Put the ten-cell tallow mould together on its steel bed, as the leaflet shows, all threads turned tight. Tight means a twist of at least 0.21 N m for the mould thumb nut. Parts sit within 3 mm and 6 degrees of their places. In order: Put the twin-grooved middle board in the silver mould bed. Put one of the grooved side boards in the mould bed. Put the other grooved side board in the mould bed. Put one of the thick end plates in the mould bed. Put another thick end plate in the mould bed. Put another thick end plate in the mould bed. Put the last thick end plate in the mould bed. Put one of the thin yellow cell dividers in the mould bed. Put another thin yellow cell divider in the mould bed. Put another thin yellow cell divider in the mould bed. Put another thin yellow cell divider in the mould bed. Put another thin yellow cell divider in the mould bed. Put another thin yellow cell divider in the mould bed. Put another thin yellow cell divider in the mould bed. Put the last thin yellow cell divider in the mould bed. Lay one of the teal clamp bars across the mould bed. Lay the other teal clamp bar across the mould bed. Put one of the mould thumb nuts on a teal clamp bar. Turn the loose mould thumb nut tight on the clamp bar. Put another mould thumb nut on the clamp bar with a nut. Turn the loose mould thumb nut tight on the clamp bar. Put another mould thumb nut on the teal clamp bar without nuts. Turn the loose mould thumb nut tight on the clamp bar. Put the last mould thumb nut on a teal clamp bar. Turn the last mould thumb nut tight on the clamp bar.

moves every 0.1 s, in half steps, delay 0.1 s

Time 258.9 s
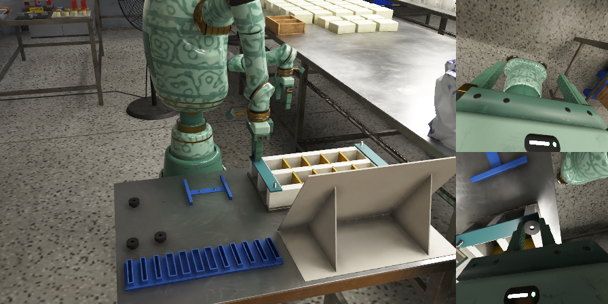C529 R521675552500600500484500599029e507549546 L561689699500600501523501403110e497649729

hold
hold
R500500500500504500515
hold
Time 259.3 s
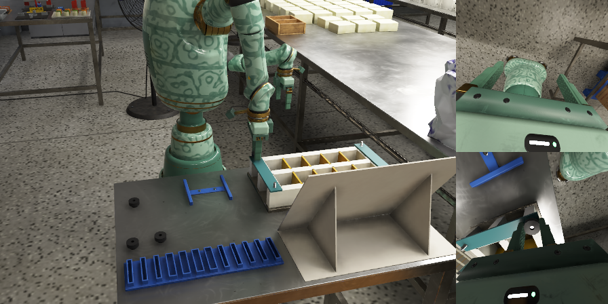C529 R521675552500600500490500599029e506549545 L561689699500600501523501403110e497649729

R500498500500504500500
hold
R494488498
R485470490
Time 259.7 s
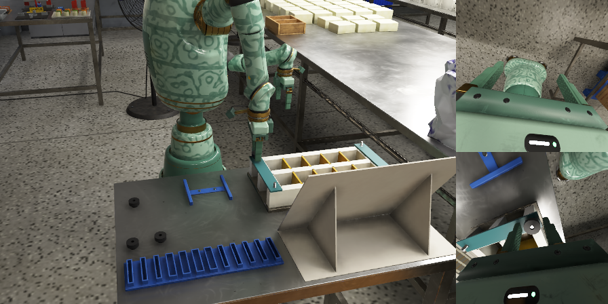C529 R521674551500600500491500600044e506549545 L561689699500600501523501403110e497649729

R465466473500494500500
R439480451500484500500
R418494433500474500500
R404500424500470500500
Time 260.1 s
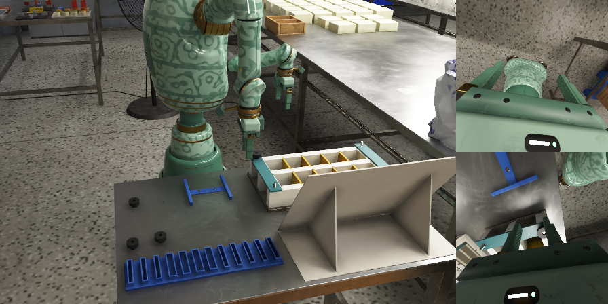C529 R511669543500600500483500599044e508542550 L561689699500600501523501403110e497649729

R400500423500468500500
R399500427500464500500
R395500435500460500500
R389500442499460502500
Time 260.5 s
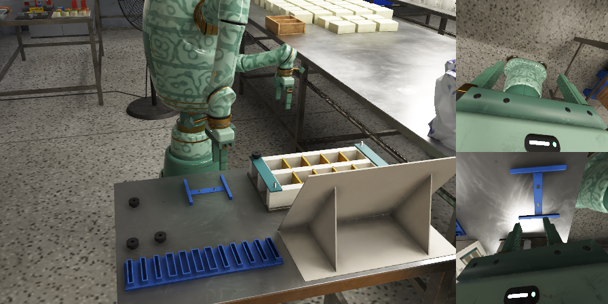C529 R489669527500600500458500591044e504545547 L561689699500600501523501403110e497649729

R385500450497460500500
R382498460497462500500
R401498474499470502500
R438500487499482502500
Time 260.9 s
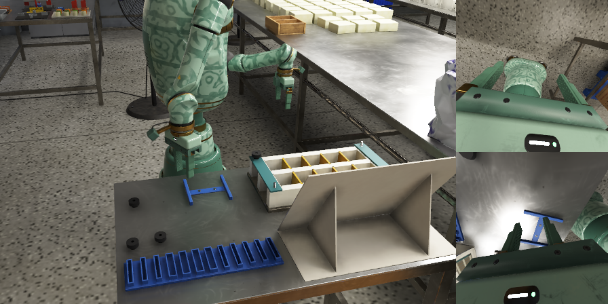C529 R464669516501600500433501574044e491551542 L561688699500600501523501403110e497649729

R463500495499490502500
R471498497499494502500
R471498497499494502500
R474498499502494501500e510514495
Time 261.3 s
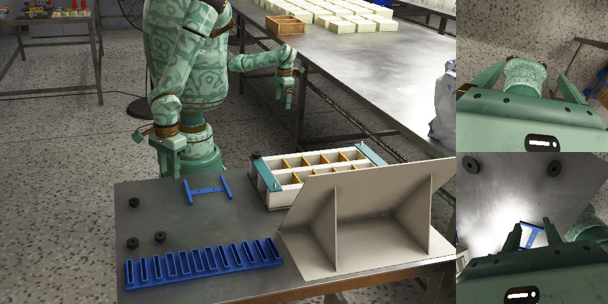C529 R456669515500600499427500568044e485554541 L561689699500600501523501403110e497649729

R479496500504494501500e570548486
R474500496500494500500e594580482
R468504494497492500500e560576488
R454504492497486500500e529582491
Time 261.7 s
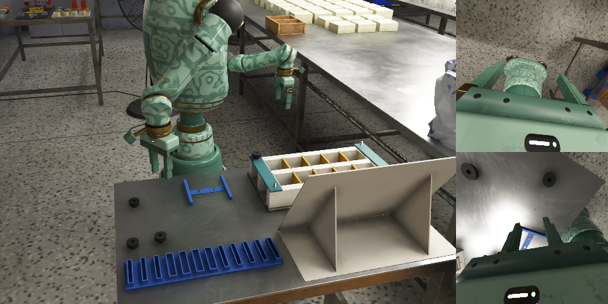C529 R450669514500600500424499564044e496564539 L561689699500600501523501403110e497650729

R430506493498478499500
R423516495498478499500
R433530496
R450542497e461572506
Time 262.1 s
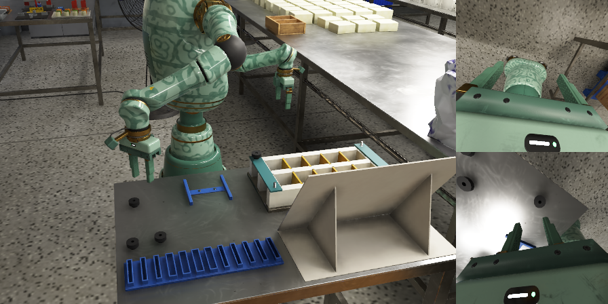C529 R436672513500600500415500553044e499587538 L561689699500600501523501403110e497649729

R467554498e465546507
R482552500499500502500e471526504
R494544500e482514503
R498528499e489506501
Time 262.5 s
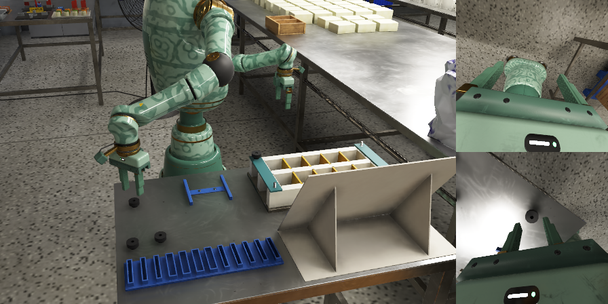C529 R430683512500600500415500553044e491600539 L561688699500600501523501403110e497649729

Re499504502
hold
R502500501
hold
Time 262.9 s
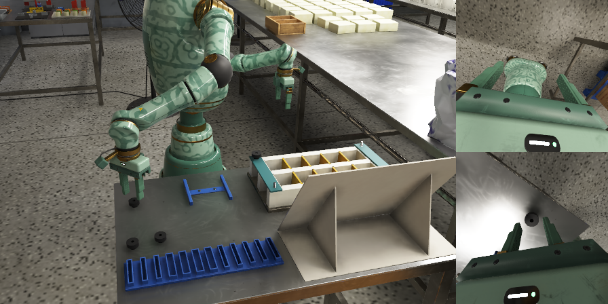C529 R430685512500600500415500553044e490601539 L561688699500600501523501403110e497649729

hold
hold
R500516500
R500532500e487510502
R500536500e483508501
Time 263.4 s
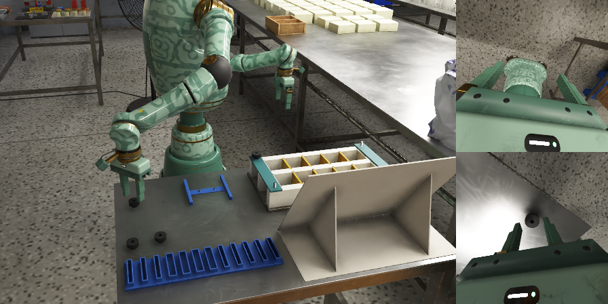C529 R430688512500600500415500553044e490602540 L561689699500600501523501403110e497649729

R500528500e486506501
R500516500
R500504500500500500460
R500498500500500500460
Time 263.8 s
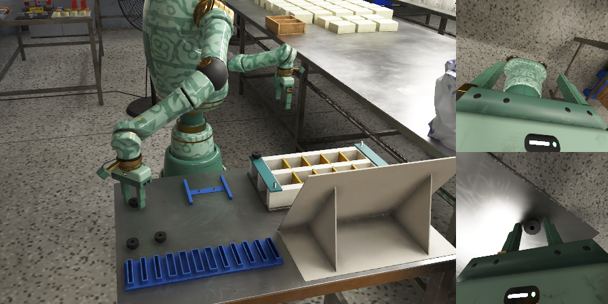C529 R430693512500600500415500553041e487603540 L561688699500600501523501403110e497649729

R500498500500500500472
hold
R499496502
R499476502
R500452500
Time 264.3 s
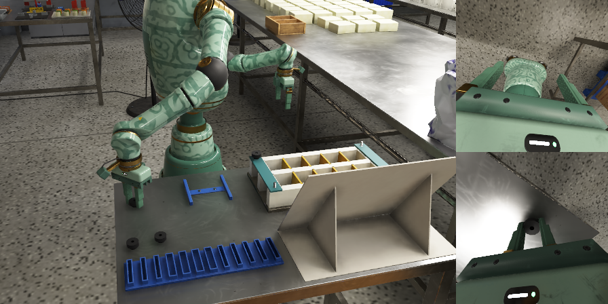C529 R430693512500600500415500553029e487603540 L561688699500600501523501403110e497649729

R500432500
R500418500
R503414500
R510418501503498500500
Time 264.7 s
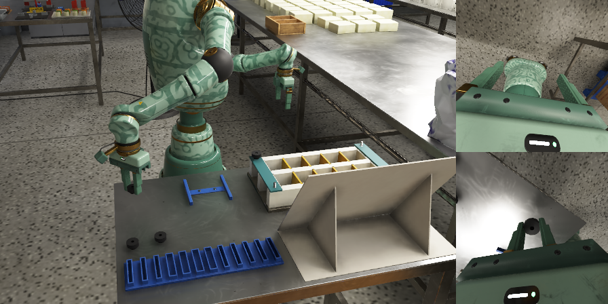C529 R430679512500600499415500553029e491595538 L561688699500600501523501403110e497649729

R533438499503486500500
R558462497501470498500
R586484497501452498500
R602494497500440500500
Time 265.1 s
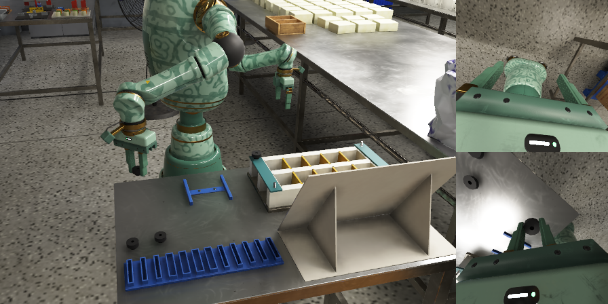C529 R437665512500600500409500542029e499584538 L561688699500600501523501403110e497649729

R605498497500434500500
R602498497501430498500
R596500498503430500500
R589500497502432501500
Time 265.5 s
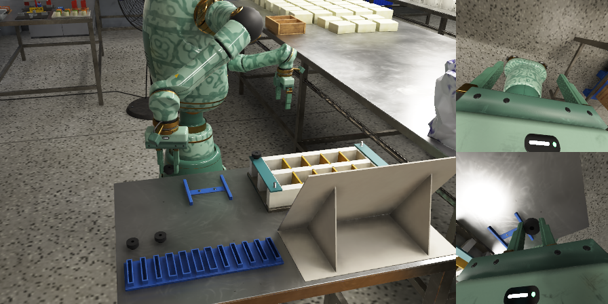C529 R460665511500600500400500494029e511568541 L561689699500600501523501403110e497649729

R588498496501432498500
R586498497501432498500
R586498497501432498500
R586498497498432499500
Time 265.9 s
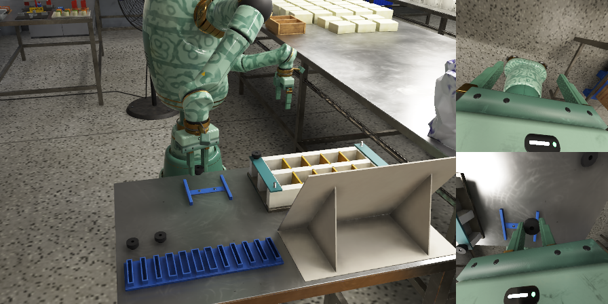C529 R480665510499600500417500444029e516558545 L561689699500600501523501403110e497649729

R589500497498432499500
R589500497501432498500
R592498497501432498500
R598498496500432500500
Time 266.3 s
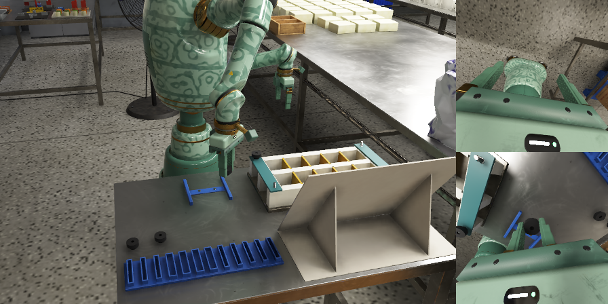C529 R500665510500600500458500409029e520553549 L561688699500600501523501403110e497649729

R603498496500434500500
R602500497500438497500e532506514
R586500497500452497500e529510512
R564504499500468500500
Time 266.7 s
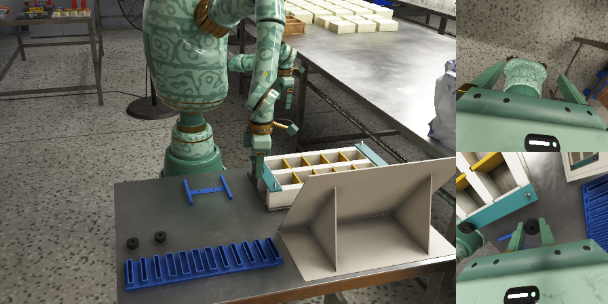C529 R522665509500600500508500400029e526552552 L561688699500600501523501403110e497649729

R537516500500482500500
R514522499
R501516498
R500504500
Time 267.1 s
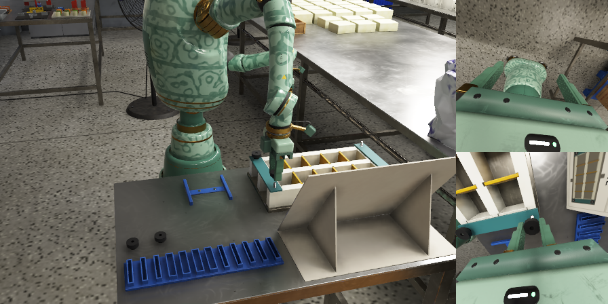C529 R532668509499600500524500403029e529556553 L561689699500600501523501403110e497649729

hold
hold
hold
hold
hold
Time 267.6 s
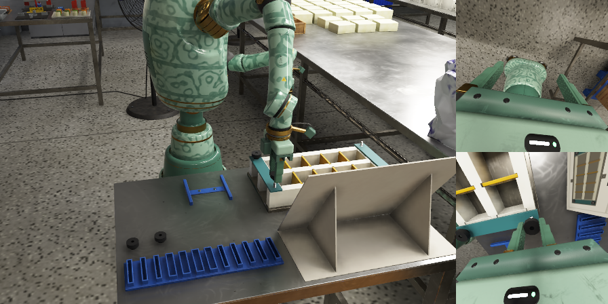C529 R532669509500600500524500403029e529556552 L561689699500600501523501403110e497649729

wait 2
R499504502
R497508500
R497510500
R497510500500502500500
R498510499
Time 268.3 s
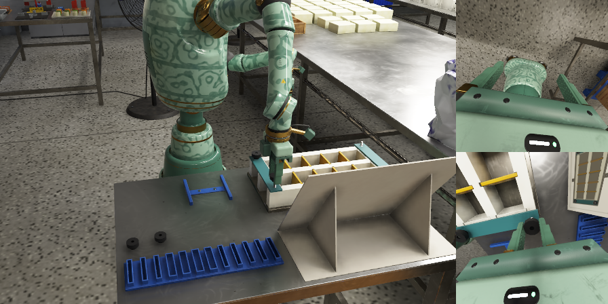C529 R532670509500600500524500403029e528557552 L561689699500600501523501403110e497649729

R500510500
R500508500
R499508502
R499510502
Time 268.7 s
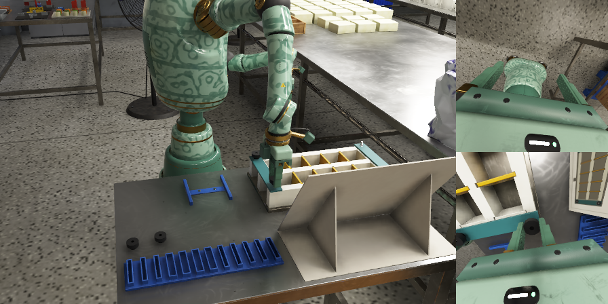C529 R532673509500600500523500403029e528559551 L561689699500600501523501403110e497649729

R499510502
hold
hold
R500500500
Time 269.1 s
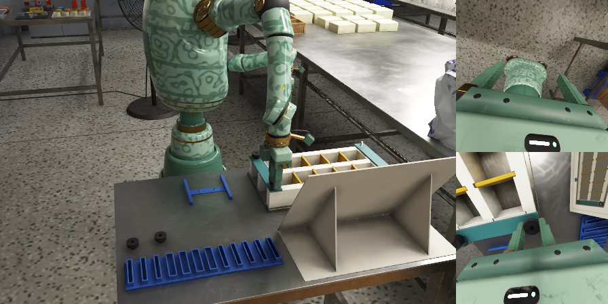C529 R532674509500600500523500403029e528560550 L561689699500600501523501403110e497649729

hold
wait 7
R500502500500520500500
R499504502500546500500
R499504502500572500500
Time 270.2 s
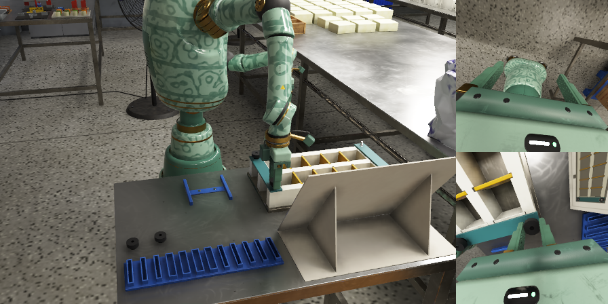C529 R532674509500600500512500401029e528560551 L561688699500600501523501403110e497649729

R499506502500592500500e530516515
R500506500500600500500
R500506500500600500500e518512510
R500506500500602500500e504506501
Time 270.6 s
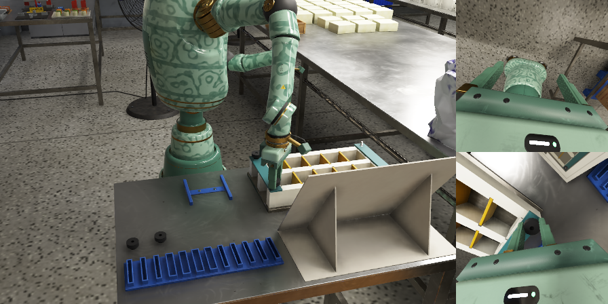C529 R532674509500600500447500415029e534563554 L561689699500600501523501403110e497649729

R500506500500602500500e500502500
R500506500500602500500e498502499
R500506500500602500500e498502499
R498506499500602500500e504508501
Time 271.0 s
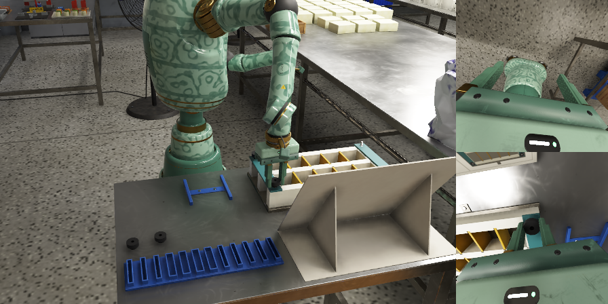C529 R532674509500600500403500477029e534563554 L561688699500600501523501403110e497649729

R498506499500602500500e504508501
R498506499502602501500e498504499
R498506499502602501500e495502496
R498506499500602500500e498502499
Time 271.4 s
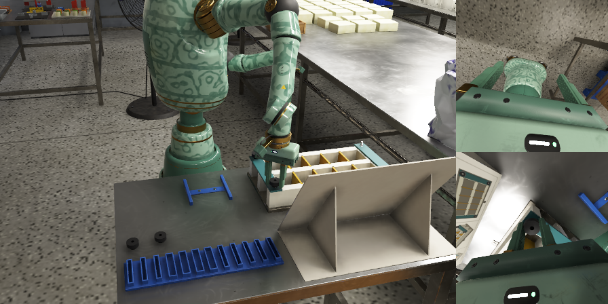C529 R532674509500600500414500552029e535563554 L561689699500600501523501403110e497650729

R498506499500600500500e498506496
R498506499502602501500e497504497
R497506500500602500500e500506497
R497506500500602500500e501506498
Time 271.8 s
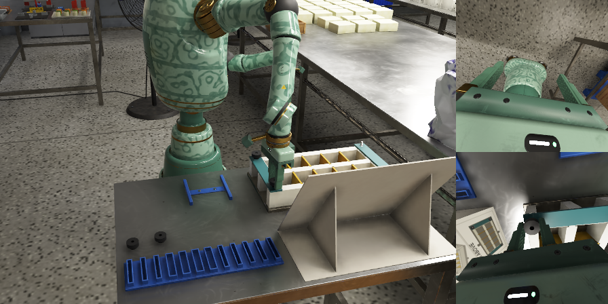C529 R532674509500600500475500597029e534563554 L561689699500600501523501403110e497649729

R497508500502602501500e500508497
R497508500502602501500e497504497
R497508500500602500500e495502496
R497508500500602500500e495502496
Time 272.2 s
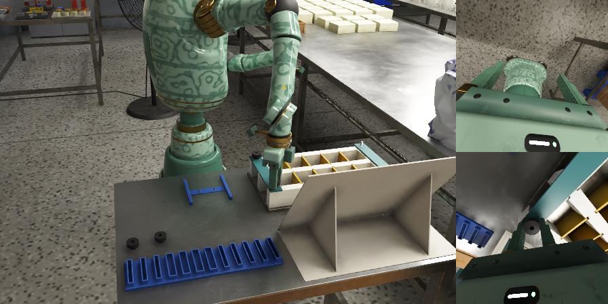C529 R532674509500600499550501587029e535563554 L561689699500600501523501403110e497649729

R497508500500602500500e503508500
R497508500500602500500e512514505
R497508500500598500500e518516510
R497508500500580500500e519518511
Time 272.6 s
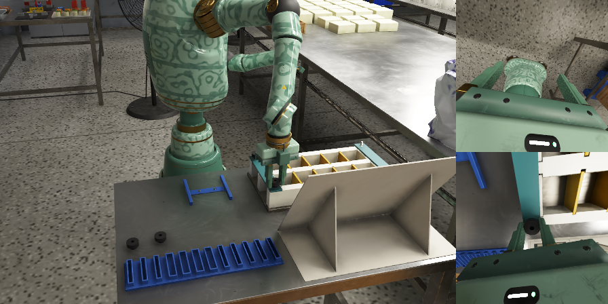C529 R532674509500600500596500528029e536564555 L561688699500600501523501403110e497649729

R497506500500558500500e518518510
R499506502500532500500
hold
hold
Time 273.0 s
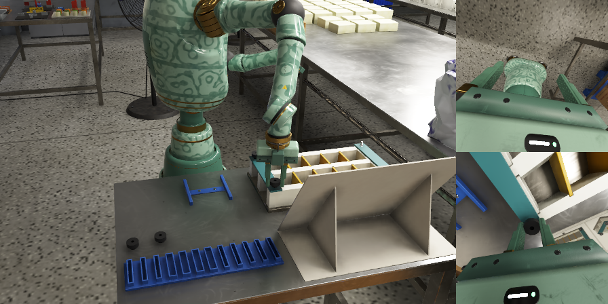C529 R532674509500600500600500492029e539566557 L561688699500600501523501403110e497649729

R500500500
hold
hold
hold
R500502500500478500513
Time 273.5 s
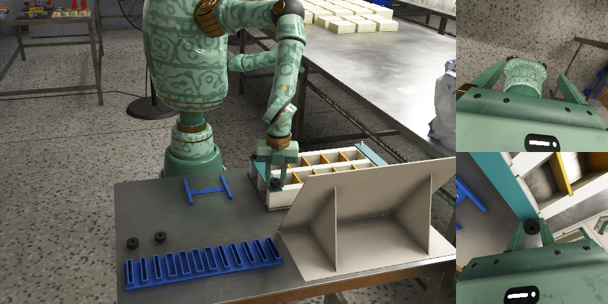C529 R532674509500600500600500492029e539566557 L561688699500600501523501403110e497649729

R499506502500450500500e474488481
R497506500500422500500
R498500499500402500500
R500496500500394500500
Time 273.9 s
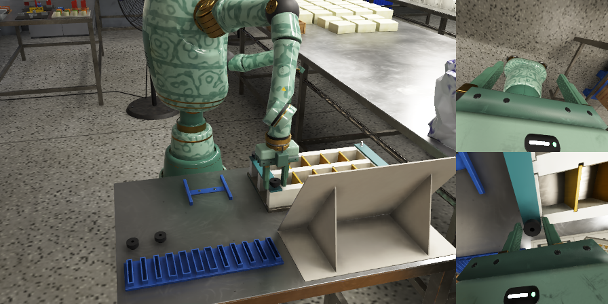C529 R532675509500600500593500537042e535564554 L561688699500600501523501403110e497649729

R502498501502394501500
R500498500502394501500
R497498500500392500500
R499498502501392498500
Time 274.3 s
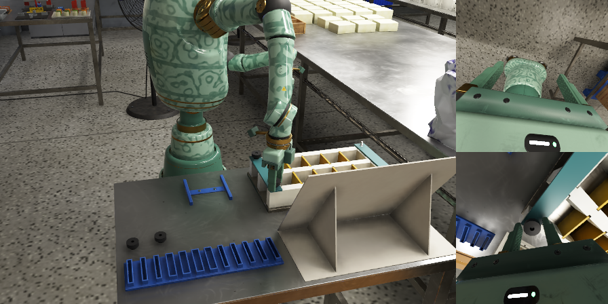C529 R532675509499600500536500593042e529561551 L561689699500600501523501403110e497649729

R499500502501394498500
R500500500500394500500
R500500500500392500500
R500498500500392500500
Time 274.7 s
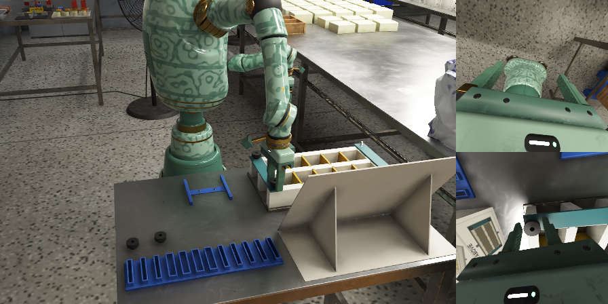C529 R532675509500600500455500589042e522560547 L561688699500600501523501403110e497649729

R499498502500394500500
R499500502500394500500
R497500500500394500500
R500498500501392498500
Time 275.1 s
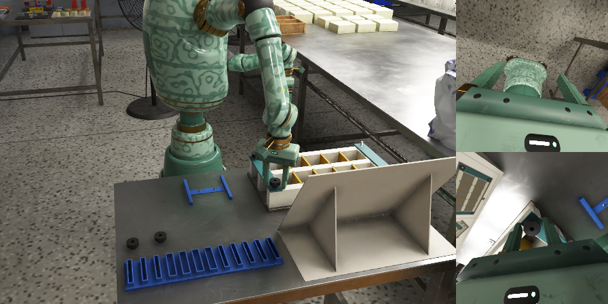C529 R532675509499600500404499526042e516559545 L561689699500600501523501403110e497649729

R500498500501392498500
R499500502500394500500
R499500502500394500500
R500500500501392498500
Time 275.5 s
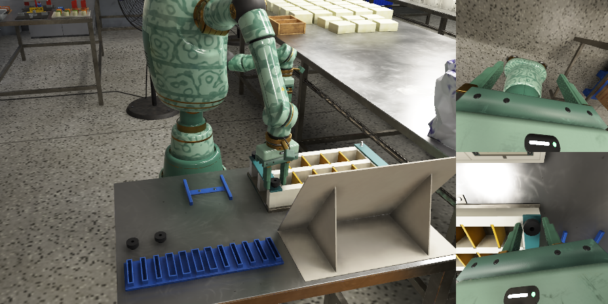C529 R532675509499600500415499447042e511559543 L561688699500600501523501403110e497649729

R498498499501392498500
R498498499500392500500
R500500500500392500500
R500500500501394498500
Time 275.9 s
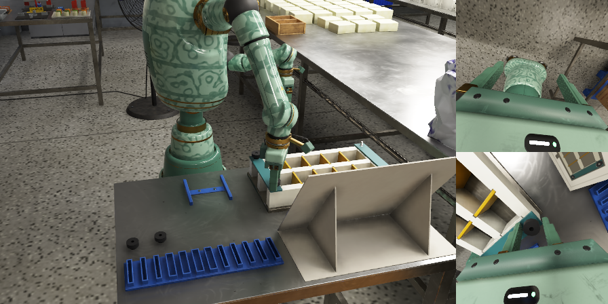C529 R531675509499600500483500401042e506560541 L561688699500600501523501403110e497649729

R500500500501394498500
R499500502500392500500
R499498502500396500500
R500498500500416500500
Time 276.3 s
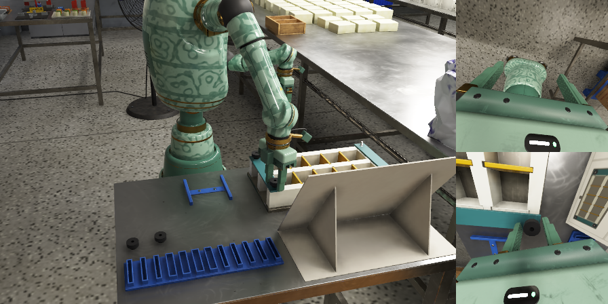C529 R531675509499600500561500421042e503562540 L561688699500600501523501403110e497649729

R500498500500444500479
R498500499500492500500
R500500500500538500500
R500500500500576500500
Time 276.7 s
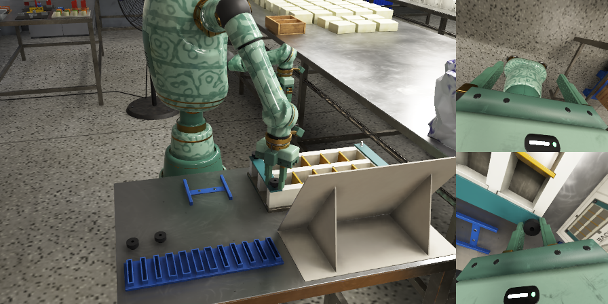C529 R531675509499600500579500439031e501562540 L561688699500600501523501403110e497649729

R500500500500598500500
R500500500500606500500
R500500500500608500500
R500500500499608502500
